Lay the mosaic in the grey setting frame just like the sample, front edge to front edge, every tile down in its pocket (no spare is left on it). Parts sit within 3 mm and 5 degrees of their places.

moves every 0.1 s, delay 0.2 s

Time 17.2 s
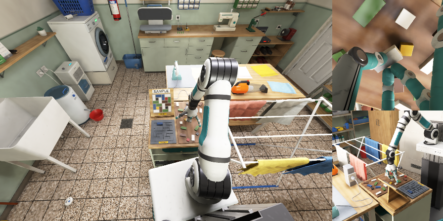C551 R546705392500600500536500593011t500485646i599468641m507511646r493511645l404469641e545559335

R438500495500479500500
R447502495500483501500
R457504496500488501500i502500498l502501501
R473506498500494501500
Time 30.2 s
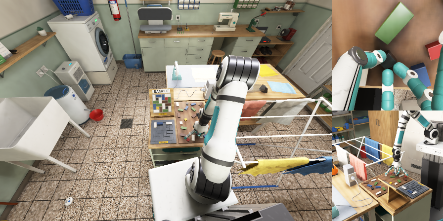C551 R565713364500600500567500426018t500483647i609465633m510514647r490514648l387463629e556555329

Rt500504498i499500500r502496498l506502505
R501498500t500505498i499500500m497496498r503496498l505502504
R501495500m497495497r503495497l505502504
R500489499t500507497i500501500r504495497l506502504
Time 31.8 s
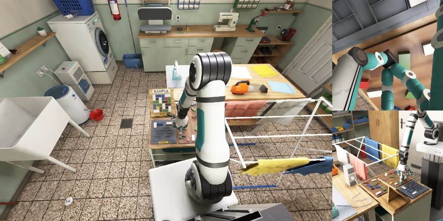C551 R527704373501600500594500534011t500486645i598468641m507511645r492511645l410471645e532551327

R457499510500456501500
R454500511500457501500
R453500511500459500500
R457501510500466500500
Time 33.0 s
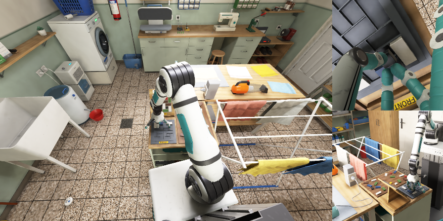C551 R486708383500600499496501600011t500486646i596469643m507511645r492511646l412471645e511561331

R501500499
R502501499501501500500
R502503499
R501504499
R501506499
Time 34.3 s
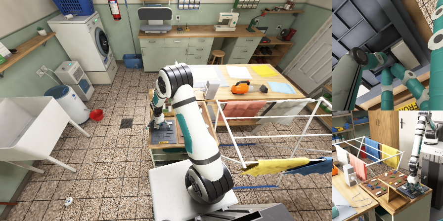C551 R486712382500600500497500600011t500486646i595469643m507511645r491511645l412471645e510563332

R501499499t500490501i518494486m508508502r494509502l482494488
R502496499t500490502m507509502r494510502l484495488
R505489498500498500500i509497492m505507502r494508502l489496491
R511483496500495500500m502503501r497504501
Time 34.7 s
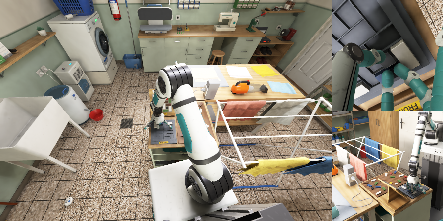C551 R486712382500600500497500600024t500479646i607465635m511516645r488516645l395466636e510563332

R530483491500487500500i503499497r499501500
R549487486500478500500
R558492483499471500500r501499500
R560497482499465500500
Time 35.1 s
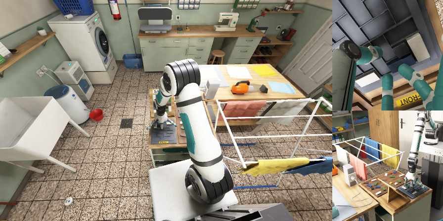C551 R496706380500600500483500599035t500475647i611464631m515521647r485521647l387463629e515558329

R558499482500462500500
R555499483500462500500
R552499484500462499500
R550500485500462499500
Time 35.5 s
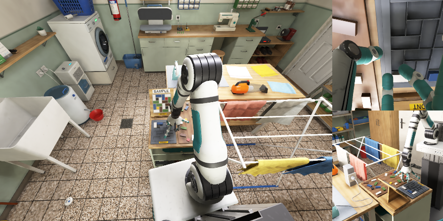C551 R520705373499600500436499577034t500475647i612464630m515521647r485520647l387463629e528552327

R549500485500462499500
R550499485500463499500
R550499485500464499500
R551500485500464499500
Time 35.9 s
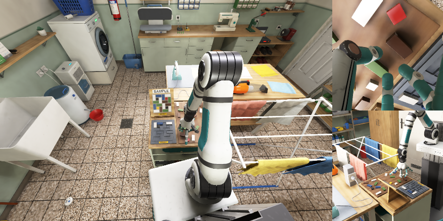C551 R542705366499600500405500530034t500475647i612464630m515521647r486520647l387463629e540549325

R554501484500464500500
R557501483500466500500
R553504483500471499500
R546508486500478499500
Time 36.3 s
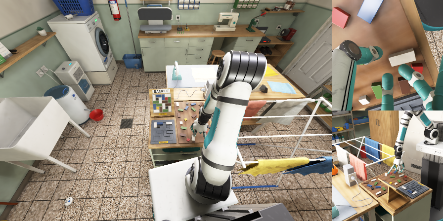C551 R564705360499600500403499477034t500475647i612464630m515521647r486520647l387463629e553548322

R531512491500487499500
R515513495500494499500
R504510498500497499500
hold
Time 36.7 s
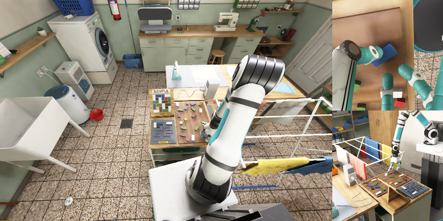C551 R581709355499600500413499451034t500475647i612464630m515521647r486520647l387463629e564551321

hold
hold
R500499499
hold
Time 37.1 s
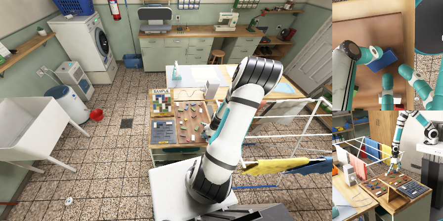C551 R581711354500600500414500449034t500475647i612464630m515521647r486520647l387463629e566553323

R500501499t500503500i501500499m498497500r502498500
R500505499500501500500t500506500m496494500r504495500
R500506499t500509500m494492500r505492500
R500503500t500505500i502499498m497495500r503495500
Rt500505500m496495500r503495500
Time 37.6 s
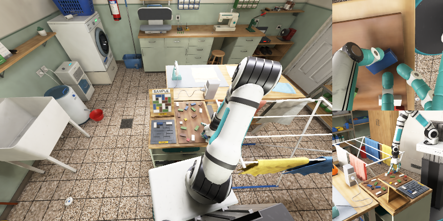C551 R581712354500600500413500450026t500479647i611464631m512517647r488517647l387463629e566553324

Rt500502498m498497498r502498498
Rt500505497i499500500m497495497r503496497l502501502
R500500499t500507497i498501502m496494497r504495497l504501503
Rt500506498i497501503m497495498r503495498l505502504
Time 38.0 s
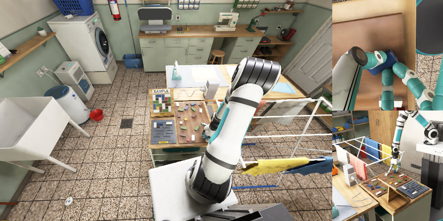C551 R581713355500600500413500450015t500484646i612464630m509512647r491513646l387463629e566554325

Rt500506497i498501502m497495497l505502505
Rt500507496i497501502m496494496r503494496l506502505
R500499499t500508496i497501503r504493496l506502505
R499494499i497501502m496493496l505502504
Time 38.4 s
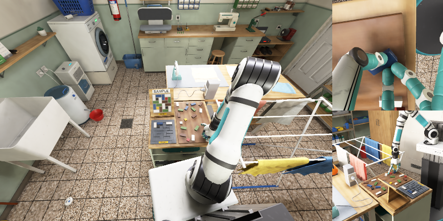C551 R581713355500600500413500450012t500486646i608465634m508511646r492512646l392465634e566554324

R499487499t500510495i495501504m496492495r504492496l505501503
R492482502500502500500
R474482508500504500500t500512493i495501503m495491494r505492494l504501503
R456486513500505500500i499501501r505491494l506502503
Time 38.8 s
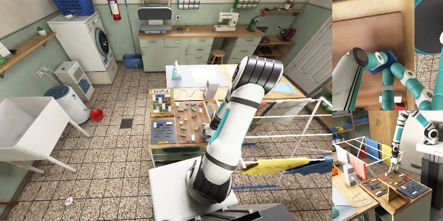C551 R581709355500600500413500451011t500486646i603466637m507511646r493511646l400467639e565552323

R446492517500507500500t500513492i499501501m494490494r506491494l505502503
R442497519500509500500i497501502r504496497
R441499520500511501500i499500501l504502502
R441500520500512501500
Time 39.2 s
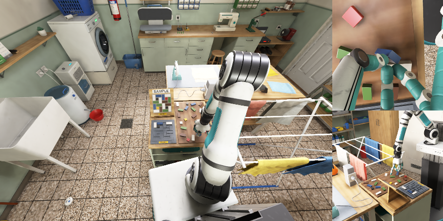C551 R562704361501600500409500459004t500489644i601467639m506514647r497503641l405469642e554548322

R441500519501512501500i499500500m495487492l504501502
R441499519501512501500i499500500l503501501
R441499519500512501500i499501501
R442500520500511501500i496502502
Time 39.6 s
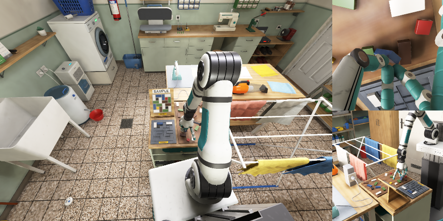C551 R536704370501600500403501475004t500489644i598468641m506514647r498503640l409471644e539550326

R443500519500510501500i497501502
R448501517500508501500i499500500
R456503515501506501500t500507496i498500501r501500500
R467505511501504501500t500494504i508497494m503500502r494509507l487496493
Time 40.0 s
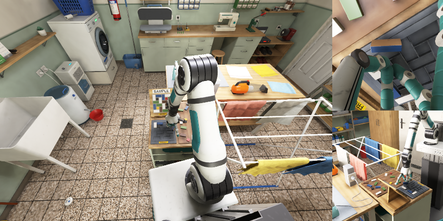C551 R511704378501600499400501491000t500491643i595469643m505511645r498502640l411471645e526553328

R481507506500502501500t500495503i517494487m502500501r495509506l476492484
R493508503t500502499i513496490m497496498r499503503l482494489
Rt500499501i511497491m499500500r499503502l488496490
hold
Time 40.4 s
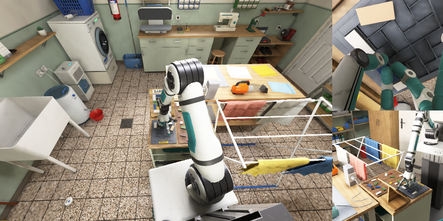C551 R498707383501600500400501496008t500487646i606465635m508510647r493508645l395466635e518558331

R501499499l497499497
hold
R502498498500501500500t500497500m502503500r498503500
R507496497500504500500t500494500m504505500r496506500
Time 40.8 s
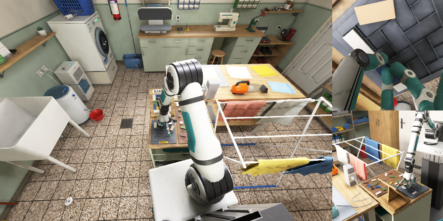C551 R498708383500600500400500496009t500487646i613463629m507510647r492510646l387464629e517559332

R514494494500509500500t500491500m506508500r494508500
R523496491500517500500t500491500m506508500r494508500
R529498489500523500500
R529500489500523500500
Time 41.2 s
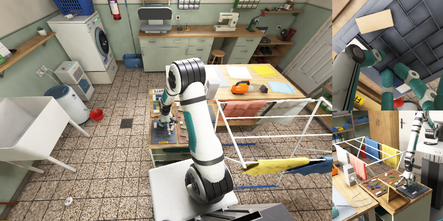C551 R502707381500600500400500506024t500480646i613463629m512516646r488516646l387463629e519558331

R524502490500519500500
R516505493500511500500
R508506497500505500500
hold
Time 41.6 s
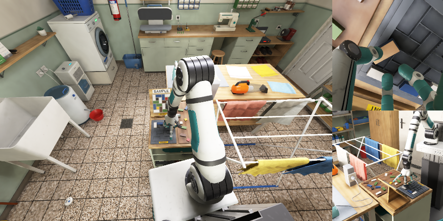C551 R512707377500600500406500535033t500475646i613463629m515520646r485520646l387463629e524555330

R501500499
hold
hold
R501504499500501500500t500502500m499498500r501499500
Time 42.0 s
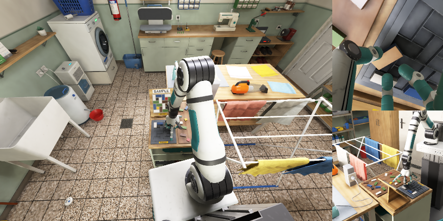C551 R514709377500600500408500539034t500475646i613463629m515520646r485520646l387463629e525556331

R501507499t500506500m497495500r503496500
R501505500t500509500m495493500r505493500
Rm494492500r507492500
R501499499t500503499i499500501m498497499r502498499l501500501
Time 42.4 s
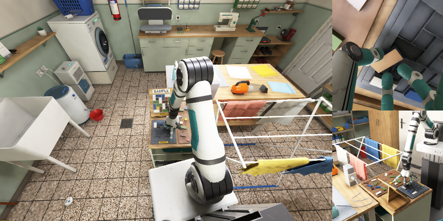C551 R514711377500600499408500540027t500479646i613463629m513518647r487518646l387463629e525557332

Rt500504497i496501504m497496497r502497498l503501503
Rt500506497i494502505m497496497r502497498l504501504
Rt500506498m497496498r503496498l506502505
Rt500505498i496501503m497496498l506502505
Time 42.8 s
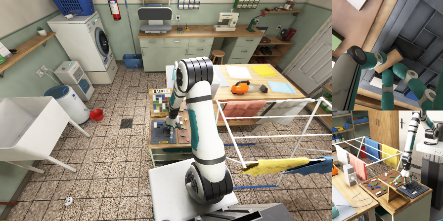C551 R514711377500600500408500540014t500486645i611464631m509512645r491513645l389464630e525557332

Rt500506498i494502504m497495498r503496498l506502505
R501498499t500507497i494502505m497494497r503495497l506502505
R501496499t500507496i494502504m497494497r503494497l506502504
R502490500501501500500t500508495i494502504m496493496l503501502
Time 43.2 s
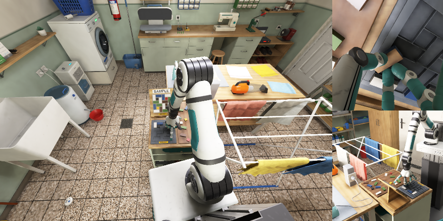C551 R514711377500600499408500540012t500486646i604466636m508512646r492513645l395466636e525557332

R505484502501502500500t500509494r503494496l503501502
R520484510500504500500t500510494i495502503m496492495r504493496l504501503
R537490520500507500500t500511494i495502503
R548495528500512501500t500512493i494502503m495491494r504492495
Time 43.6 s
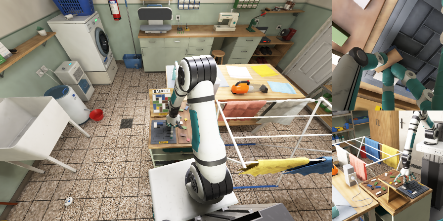C551 R516706378500600500409500541012t500486645i598468641m507512645r493512645l400468640e526555330

R552497530500515500500
R554498530500516500500i496501502
R554499529500517500500
R552499529500516499500
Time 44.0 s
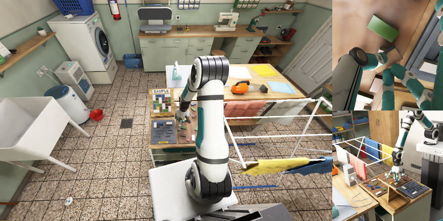C551 R536704390500600500418500558011t500486646i592470644m506512645r493512645l404469642e536556333

R549500528500514499500
R542500524500511499500
R534500519501508499500
R522503512501504500500
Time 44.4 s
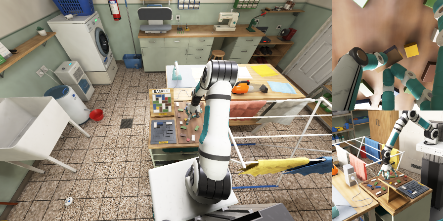C551 R558705402499600499433500575011t500486646i590471645m506512645r493512645l404469642e548562338

R511505505501502500500
R504503501
R501500500
R500499499
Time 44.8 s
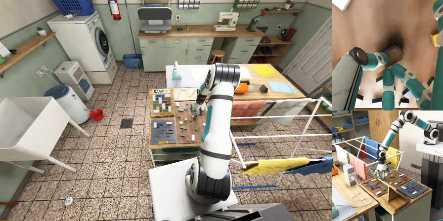C551 R566706407499600500438500578011t500486646i590471645m506512645r493512645l404469642e553567340

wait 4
R499499499
hold
hold
hold
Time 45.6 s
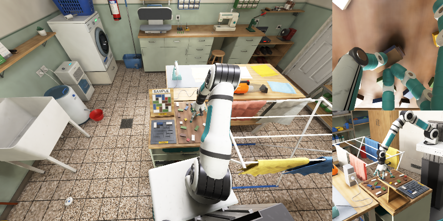C551 R566707407500600500438500578011t500486646i590471645m506512645r493512645l404469642e553567341

R500501498500501500500
R500503498500503500500
R500505499
R500505499
R500504499
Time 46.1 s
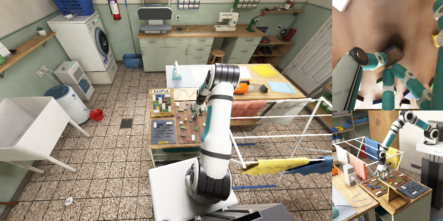C551 R566707407500600500440500580011t500486646i590471645m506512645r493512645l404469642e553568341

R500502499
R500501499
hold
hold
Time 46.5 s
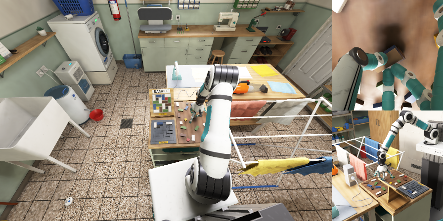C551 R566709407500600500440500580011t500486646i590471645m506512645r493512645l404469642e553569342

hold
Rt500510494i502499499m497493496r503493496l498500499
Rt500502498i511497494m501499499r499499499l492498495
Rt500492500i516495490m506506501r494506501l488496491
Rt500489501m508508502r492508502l491497493
Rt500489502i512496491m507508502r493508502l494498495
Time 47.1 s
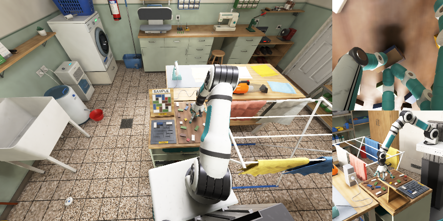C551 R566710407500600500440500580011t500486646i593470643m506512645r493512645l401468641e553569342

Rt500495501i509497493r497504501l495498495
Ri507498494l495498495
Ri503499497
hold
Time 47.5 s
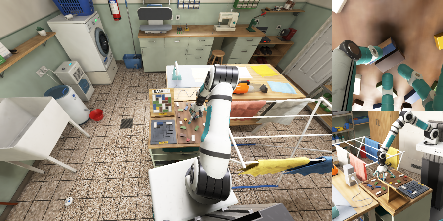C551 R566710407500600500440500580033t500475647i610464632m514520647r485520646l391465633e553569342

Ri503499497
hold
hold
R501498499i502499498
